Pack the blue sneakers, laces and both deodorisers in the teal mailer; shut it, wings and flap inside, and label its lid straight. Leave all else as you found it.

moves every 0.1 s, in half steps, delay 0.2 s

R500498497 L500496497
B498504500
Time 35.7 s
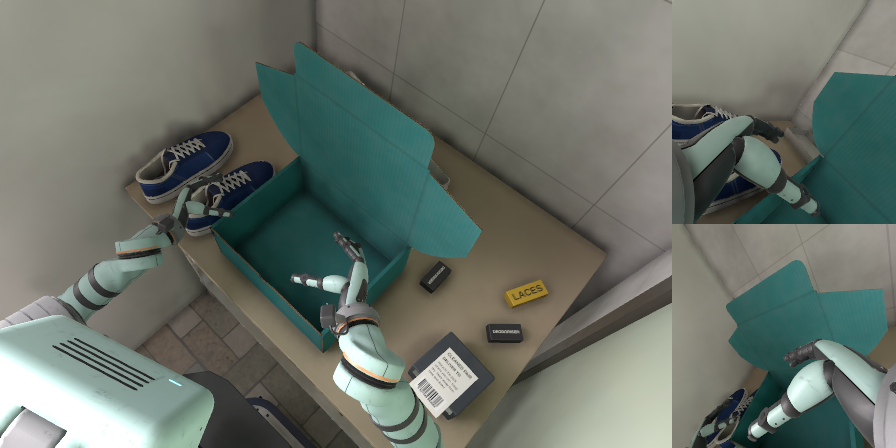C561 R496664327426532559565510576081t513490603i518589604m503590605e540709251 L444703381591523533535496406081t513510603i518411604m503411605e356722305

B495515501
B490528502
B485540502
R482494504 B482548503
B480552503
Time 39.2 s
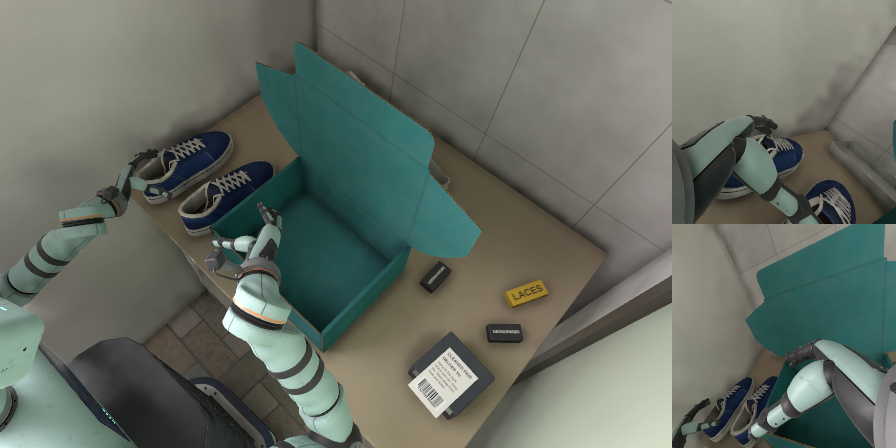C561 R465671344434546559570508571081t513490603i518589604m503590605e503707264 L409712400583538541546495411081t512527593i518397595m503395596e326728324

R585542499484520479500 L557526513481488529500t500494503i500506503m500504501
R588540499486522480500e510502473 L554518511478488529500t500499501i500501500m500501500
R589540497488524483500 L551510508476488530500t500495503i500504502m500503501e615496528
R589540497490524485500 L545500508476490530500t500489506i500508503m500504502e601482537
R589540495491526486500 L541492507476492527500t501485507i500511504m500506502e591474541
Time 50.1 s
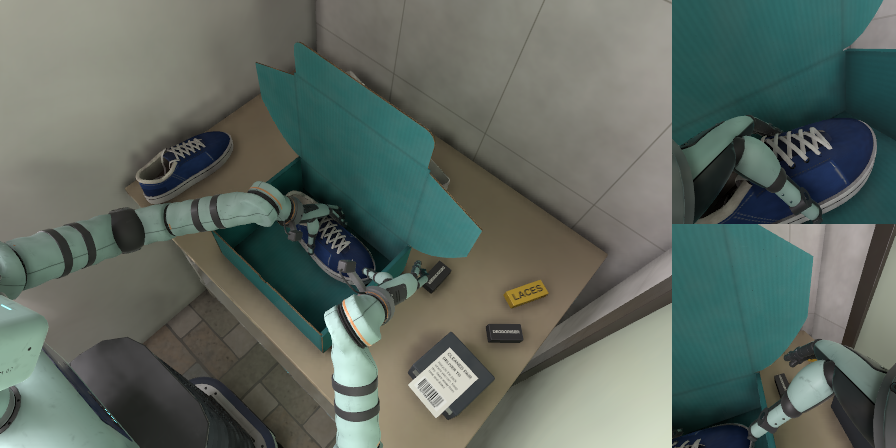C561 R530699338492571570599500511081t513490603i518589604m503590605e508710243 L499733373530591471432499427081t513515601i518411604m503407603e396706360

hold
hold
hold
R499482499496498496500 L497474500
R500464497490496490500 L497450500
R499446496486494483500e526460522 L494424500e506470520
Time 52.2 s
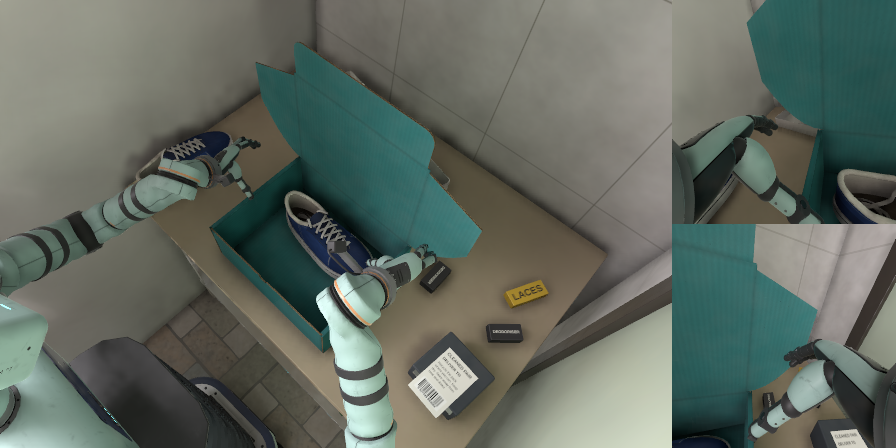C561 R530684338500581559597486519081t513490603i518589604m503590605e515699249 L456708401558581510502511401081t513524595i518397596m503396597e369715363

L423510548496462504500e489512489
L421512543494462506500e491512489
L423516542492462506500e494510489
L423518542492462506500e497508489
L420520542490462507500e500506492
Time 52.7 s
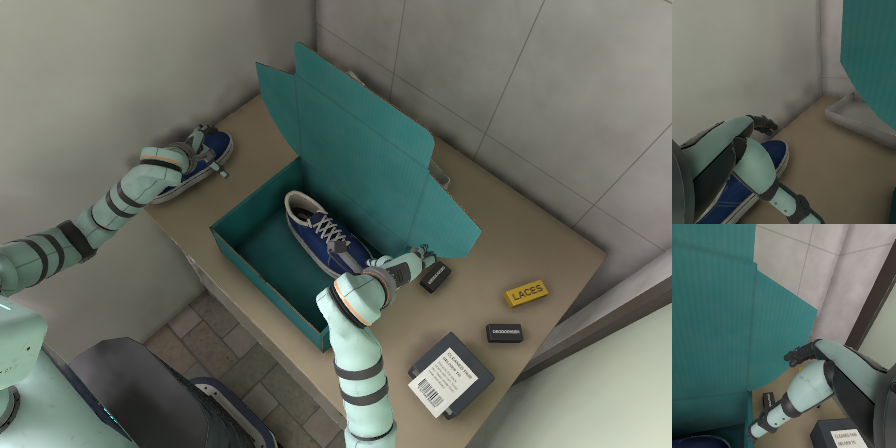C561 R530684338500581559597486519081t513490603i518589604m503590605e515699249 L435711414550583525537506407081t513524595i518397596m503396597e365718360

L421524541489462509500e500504494
L426526539489466509500e501502499
L431526536489470509500e501500501
L448520528492476509500e503498503
L466512517494484506500e504496504
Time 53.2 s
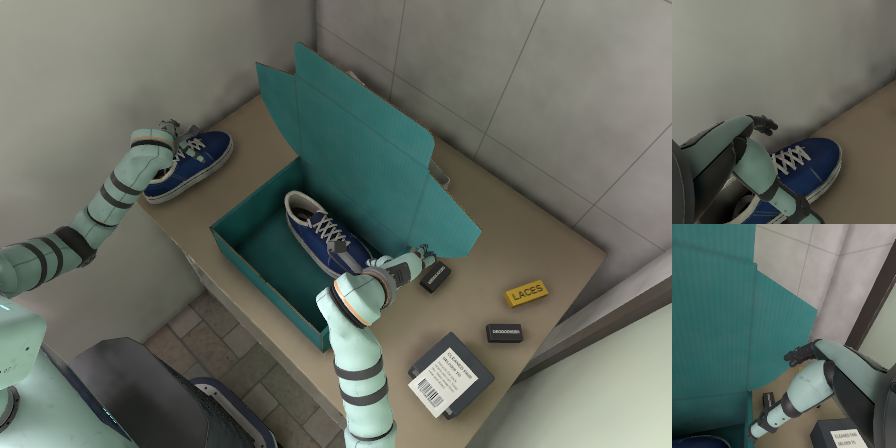C561 R530684338500581559597486519081t513490603i518589604m503590605e515699249 L414717426536588530565500424081t513524595i518397596m503396597e364720357

L482506507497490503500
hold
L499498499501500501500
hold
hold
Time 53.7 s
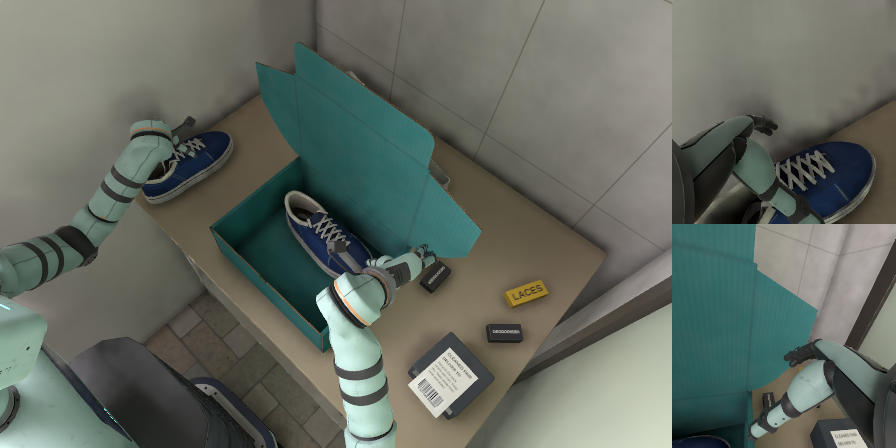C561 R530684338500581559597486519081t513490603i518589604m503590605e515699249 L408720430529591531573500431081t513524595i518397596m503396597e364720358

hold
hold
R500498497 L500496497
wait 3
L500516497
L501536496
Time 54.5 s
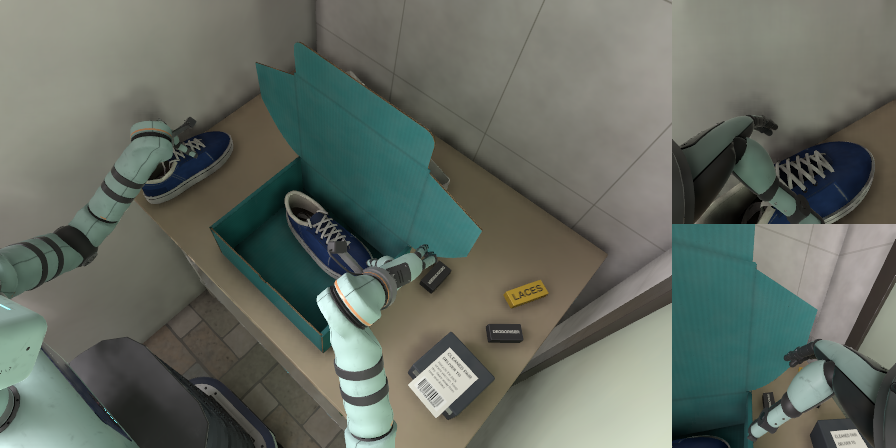C561 R530684337500581559597486519081t513490603i518589604m503590605e515699249 L408720430529591531573500431081t513524595i518397596m503396597e364720358

L500546494
L500548494500498500500e479506493
L499542496
L499530496
L499516496
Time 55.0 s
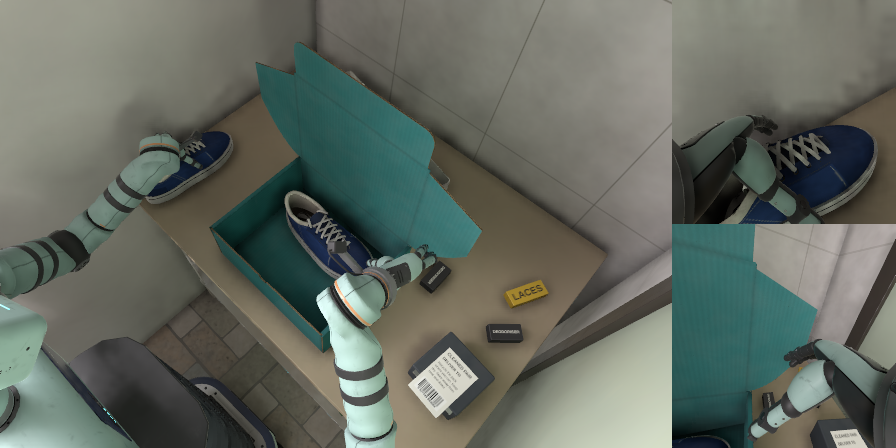C561 R530684337500581559597486519081t513490603i518589604m503590605e515699249 L408732429528591531573500432081t513524595i518397596m503396597e360722356

hold
hold
Lt500499501i500503502m500504502
Lt500495504i500509506m500509506
Lt500490507i500512508m500513508
Lt500490506i500512507m500512507
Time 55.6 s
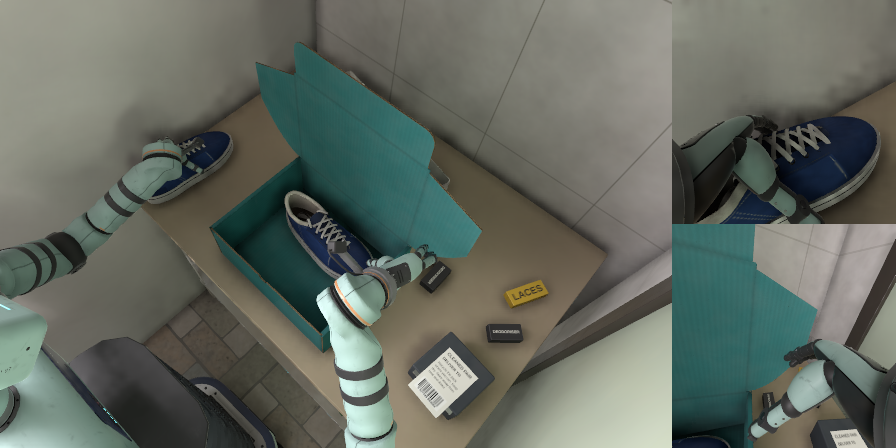C561 R530684337500581559597486519081t513490603i518589604m503590605e515699249 L408735429529591531573500432081t513524595i518398597m503398598e358722355

Lt500492504i500514505m500513504
Lt500492503i500514503m500513501
Lt500490503i500501500m500499500
Lt500490502i500495498m500495499
Lt500485503i500511502m500505500
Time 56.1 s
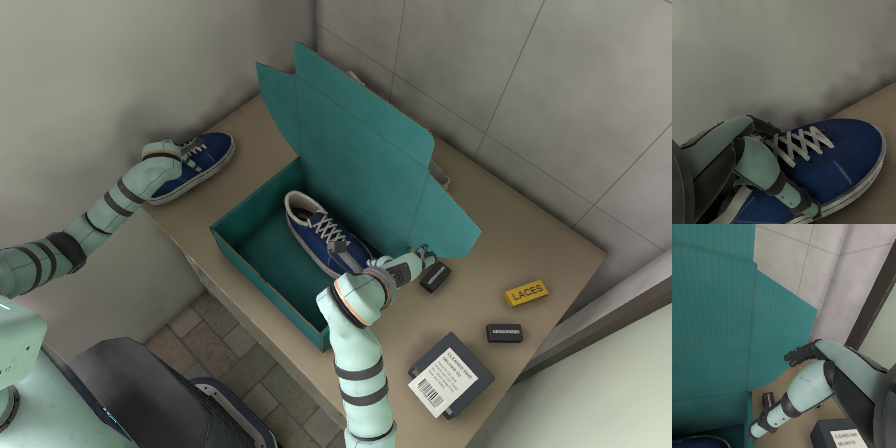C561 R530684337500581559597486519081t513490603i518589604m503590605e515699249 L408735429529591531573500432081t513512602i518417605m503415605e358722355

Lt501468502i499525502m500515500
Lt502455498i499536501m501521500
Lm501518500
Lt502450497i499535498m501520499
Lm500520499
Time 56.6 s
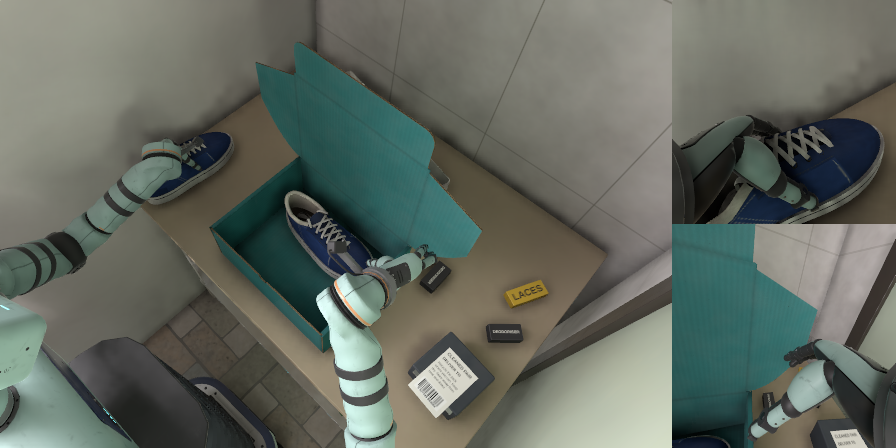C561 R530684337500581559597486519081t513490603i518589604m503590605e515699249 L408735429529591531573500432079t513507604i518416605m503415605e358722355

hold
L501498499
L501480499
L501460499
L500436497
L499422496e530486515
L499432496
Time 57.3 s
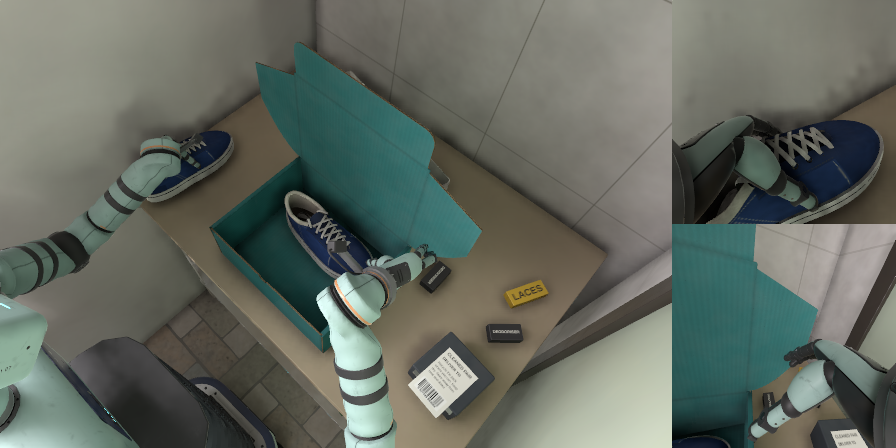C561 R530684338500581559597486519081t513490603i518589604m503590605e515699249 L408731429529591531573500432078t513507604i517417605m503415605e360722355

L499454499
L499476499
hold
hold
hold
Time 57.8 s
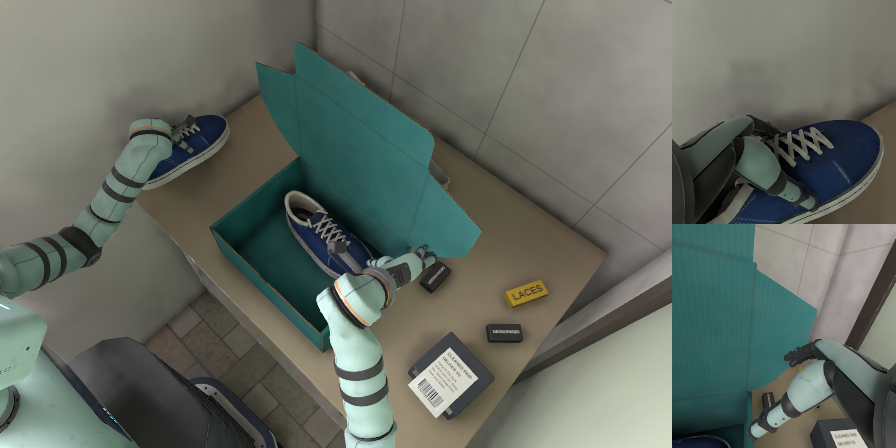C561 R530684337500581559597486519081t513490603i518589604m503590605e515699249 L408718429529591531573500432078t513507604i517417605m503415605e366720357

L513484484501506496500
L529474470503514494500
L548466457503522491500e517504494
L560458447503530491500e523502494
L566456441503534491500e530502493
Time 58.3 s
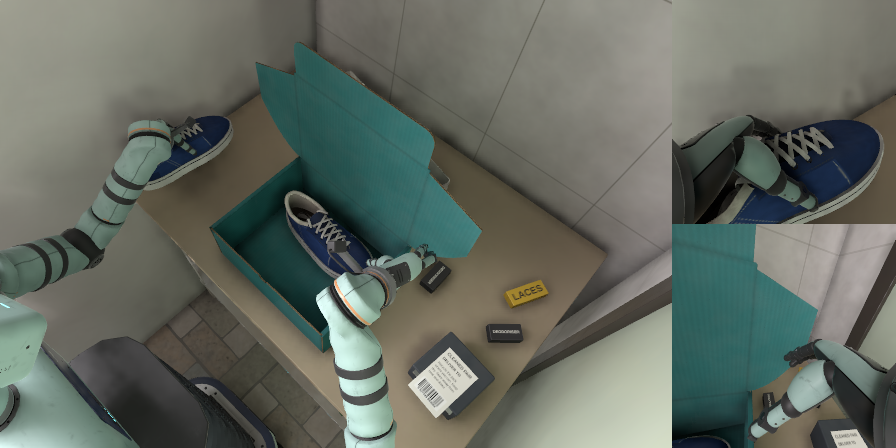C561 R530684338500581559597486519081t513490603i518589604m503590605e515699249 L411715426532590530570499428078t513507604i517417605m503415605e368721356

L567458440503534491500e532498492
L568460438503536494500e534496494
L570460437501538496500e535494495
L568462435500538497500e540492497
L570464434500536497500e541490495
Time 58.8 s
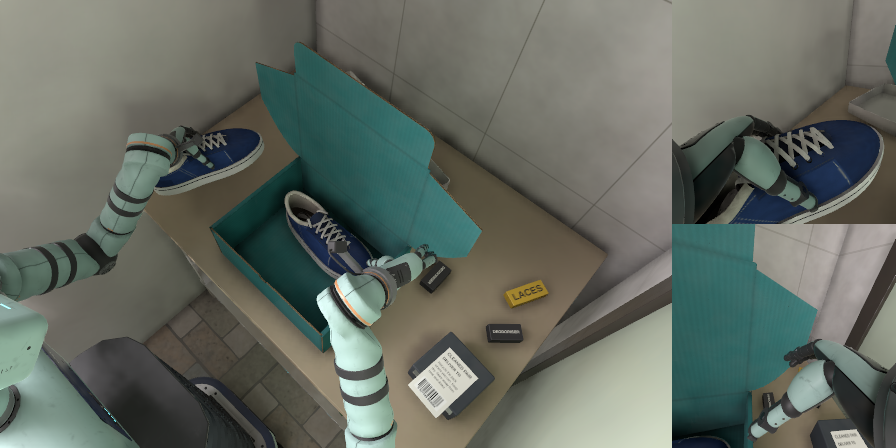C561 R530684337500581559597486519081t513490603i518589604m503590605e515699249 L430705410547586520544497410078t513507604i517417605m503415605e376721354

L571466433501536499500e540488497
L573468431501538499500e530480510
L571472430500538500500e530480512
L571476427499536501500e529476517
L570482426499536501500e523472519
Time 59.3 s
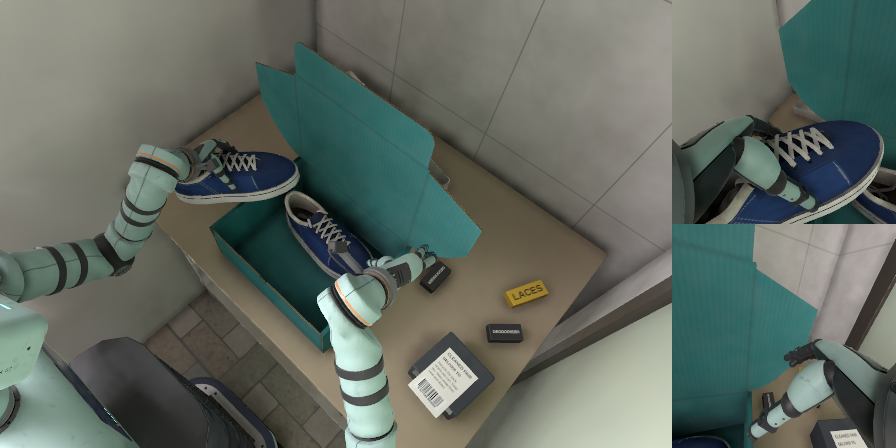C561 R530684337500581559597486519081t513490603i518589604m503590605e515699249 L451697391552585504510498401078t512507604i517417605m503415605e386718353

L568488424500538503500e526476511
L564496423499538504500e521474515
L561506426499536504500e513472521
L551522433499536504500e507484513
L543536439497536506500
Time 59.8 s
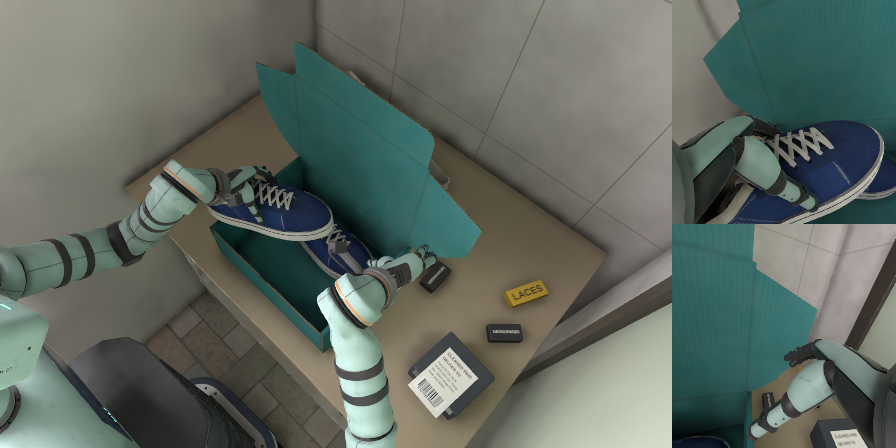C561 R530684337500581559597486519081t513490603i518589604m503590605e515699249 L470694370547587486475498403078t512507604i517417605m503415605e394711356

L529554450499536507500
L518568462500536506500
L504576476500534506500
L493578487500530506500
L491566494499520504500
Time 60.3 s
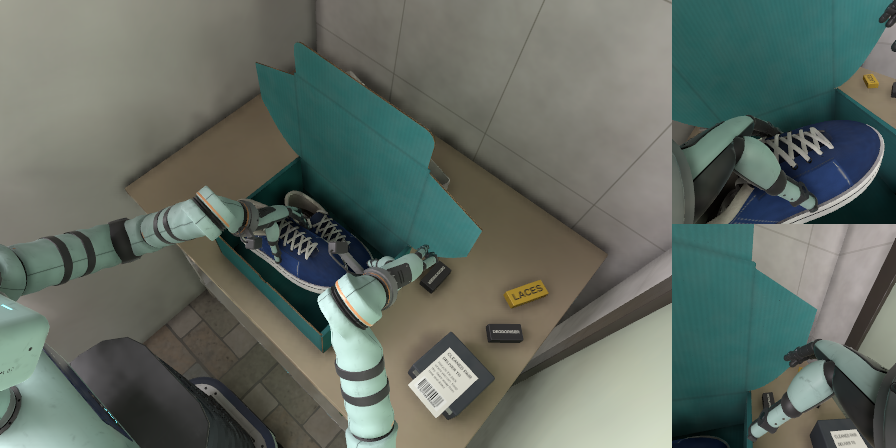C561 R531684337500581559597486519081t513490603i518589604m503590605e515699249 L481707354534590472444495417078t512507604i517417605m503415605e393711357

L493552499499508501500
L494546500500502500500
L497542500500502500500
L497536500
L497530500t502461501i500525500m501515500
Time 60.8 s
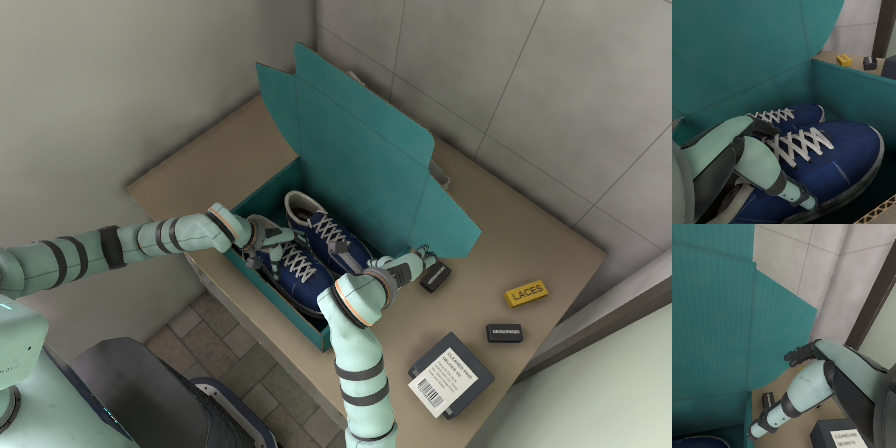C561 R530684337500581559597486519081t513490603i518589604m503590605e515699249 L480726352526591467432493427078t512507604i517417605m503415605e385717355

L497516500t500487502i500508501m500505500
Lt500501500i500499500m500499500
Lt500501500m500499500
L497496500t500501499i500499500m500498500
Lt500501499i500498500m500498500
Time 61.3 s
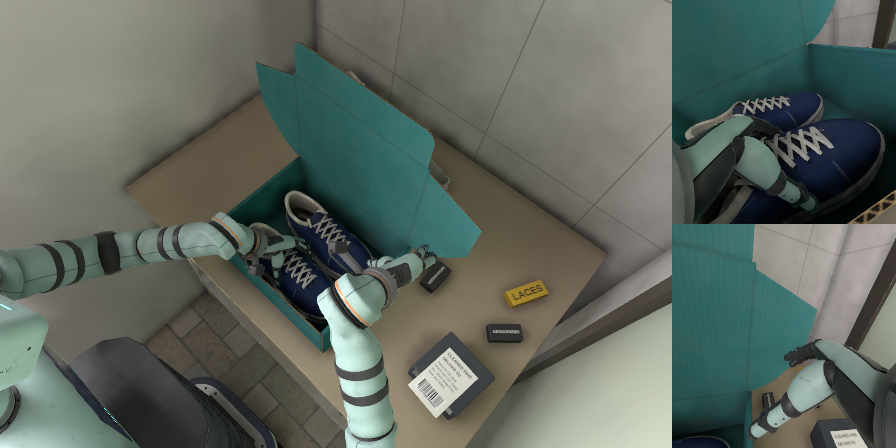C561 R530684337500581559597486519081t513490603i518589604m503590605e515699249 L480733352526590466432493427081t512508604i518416605m503414605e383719354

Lt500505498i500494498m500495499
Lt501505498i500494498
Lt501503499
hold
Lm501499500
